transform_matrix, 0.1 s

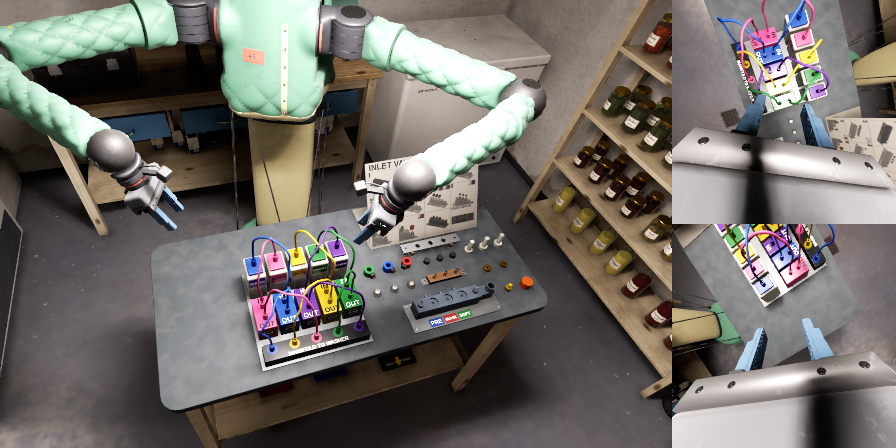R 718 -148 399, 0 43 -90, 100 0 0, 50. L 715 296 398, -7 -42 -91, -99 16 0, 50. Base. Camera 1397 199 1210, -65 3 -76, -4 100 8
right matrix: -0.002 1.000 0.003 0.718 0.905 0.001 0.426 -0.148 0.426 0.004 -0.905 0.399; gripper: 0.050
left matrix: -0.150 -0.986 -0.066 0.715 -0.893 0.164 -0.420 0.296 0.425 -0.005 -0.905 0.398; gripper: 0.050
base: 0.000 0.000 0.000

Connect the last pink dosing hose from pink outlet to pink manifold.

right matrix: -0.005 1.000 -0.003 0.721 0.909 0.006 0.417 -0.148 0.417 0.000 -0.909 0.385
left matrix: -0.153 -0.986 -0.068 0.717 -0.892 0.167 -0.420 0.297 0.426 -0.004 -0.905 0.385
